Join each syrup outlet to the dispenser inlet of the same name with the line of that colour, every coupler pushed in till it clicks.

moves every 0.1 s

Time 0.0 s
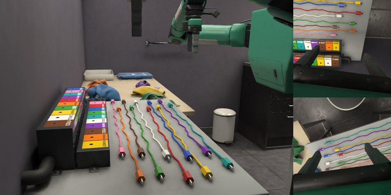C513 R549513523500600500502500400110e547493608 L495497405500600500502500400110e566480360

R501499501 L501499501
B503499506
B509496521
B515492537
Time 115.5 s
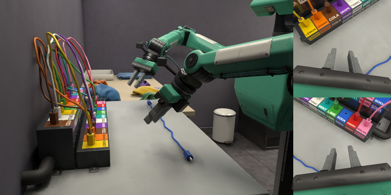C513 R487551526450576459422482560030e557496630 L505558427442579522556519580029e597497347

R522520544525486489500 L532507485481513483500
R518519539525487490500 L528507486480513483500
R516518535525487490500 L525508487480513482500
R515516530525487490500e490497491 L522508489481513482500
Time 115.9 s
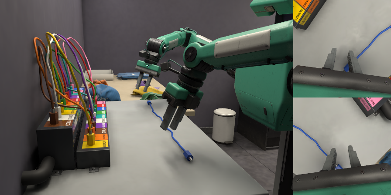C513 R495560543469593481409477536030e560498633 L517562421467594506576523561029e596492350

R514515527525486490500e486498488 L520507490481513483500
R512514523525486490500e483493482 L518507491481513483500
R511513520525487490500 L516509492480513483500
R510513516525487491500e477494476 L514512493481513483500e468496523
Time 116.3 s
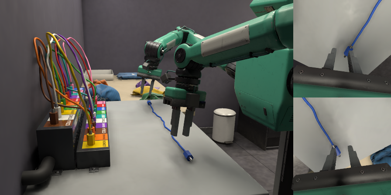C513 R501566553484598512402483509030e554496627 L524566417490598483591516539029e587486358

R509514514524487491500e475501477 L513514494482512484500e467502521
R508513511521489492500 L510514495484510486500
R506509509517491494500 L508511496486509489500
R505506507513493495500 L506507497490507492500
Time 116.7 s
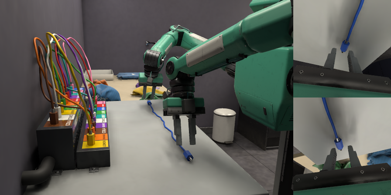C513 R504572559491591539401496488030e545495618 L529572415505591460598504521029e576485367

R504503504509495497500 L505504499494504495500
R503501501 L503502499497502497500
R502500500
hold
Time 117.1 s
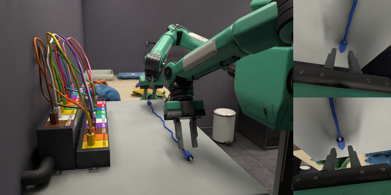C513 R505573560492588546401500484030e543494615 L530573414508588454599499517029e573485370

hold
hold
hold
R500499499
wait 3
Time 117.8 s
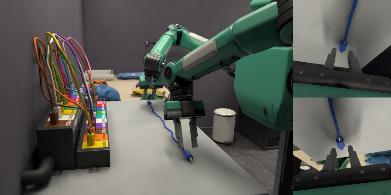C513 R504573559492588546401500484030e543494615 L530573414508588454599500517029e573485370

R502506500501502500500 L502506499
R503512500501505500500 L502513498
R503513499 L501515498
R502511499 L501512499e494513498
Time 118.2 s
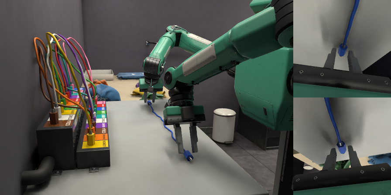C513 R505578559494588547401500488030e541496614 L530578414508588454599500517029e571488369

R502507500 L502507500e496511497
hold
hold
R501499500499500500471 L501499500500500500470
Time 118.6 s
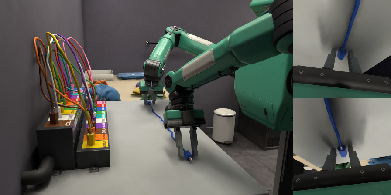C513 R505580559494588547401500488030e540497613 L530579414508588454599500517029e571490369

hold
R500499500500500500500
hold
hold
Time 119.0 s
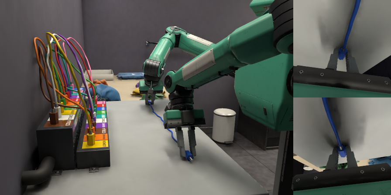C513 R505580559495588547401500488020e541497614 L530579414508588454599499517019e571490369

hold
R501485499494500499500 L501485501506500502500
R500472499487501499500 L500472502513499503500
R499470500480504499500 L498470505520496505500
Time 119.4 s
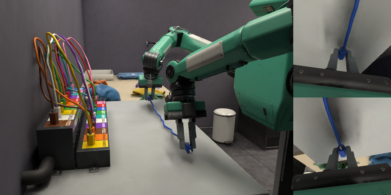C513 R505572559496594535401499489020e545497619 L529572414506594466598500518019e576489364

R495476500475507498500e527510533 L493475507524493506500
R491481500473509498500 L488480509526491506500
R488482501473510498500 L486484511526489507500
R486483503473511499500 L484487512526488509500e522519480
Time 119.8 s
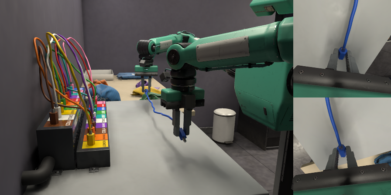C513 R500564560500600496400500503020e557503633 L524564419498600504595500532019e589495352

R484483504474512501500 L482488513525488510500e519517484
R482483505475513503500 L480489516523487511500
R479484504475514505500 L477490517522486512500
R477484503476515506500 L474491520522484513500
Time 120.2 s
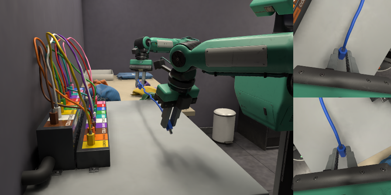C513 R491557562490591460403500523020e567512642 L514559426479591535586500551019e596502346

R476483502476516506500 L472492522521484514500
R476482499477516507500 L470493524519484515500
R477483498479516509500 L469493524517483516500e493503502
R477483496482516510500 L470494527515483515500e486495508
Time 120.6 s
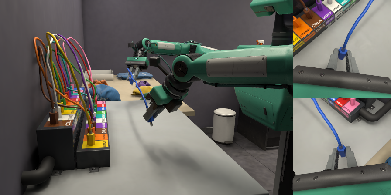C513 R481550562468572438411500546020e574519647 L501557436450572549570500571019e595506345

R478485496484515509500 L472494530512485514500e478493513
R477486491487514508500e500499500 L474496538509486512500e466505516
R475487481491515507500e489490494 L477497550506486509500e452517523
R475488468494514506500e478484487 L479498559505486507500e442520534
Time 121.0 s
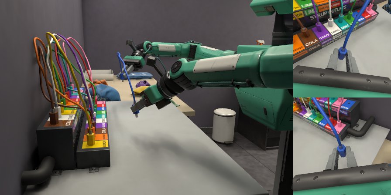C513 R470544556447557437423500564020e574518647 L490555454431558544554500584019e582508352

R478491457495513505500e470479481 L482498563504488506500e441517543
R479492451496512505500 L484497566503489506500e441513551
R478493450497511504500 L484497565502489506500e444511558
R472495455497509504500 L479498558502490505500e452509559
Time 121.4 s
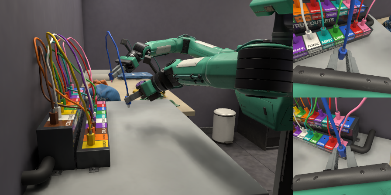C513 R459541537434550444435500576020e560508637 L482555481421551534539500592019e558513372

R462497465498507503500 L468500545502491505500e462510554
R457500474499504502500 L460501531501493504500e472510545
R458500480500502501500 L457502519e481509533
R460499484 L459502512e487507525
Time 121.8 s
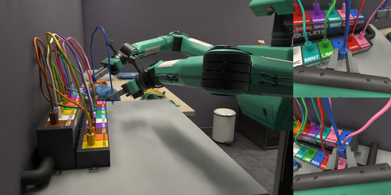C513 R440541527430547446439500579020e546504623 L464556493417548528532500595019e546516392

R460498484 L463503508e489506523
R462500483 L467505506500500501500e491506520
R470502483 L473505504
R478501484 L481504503
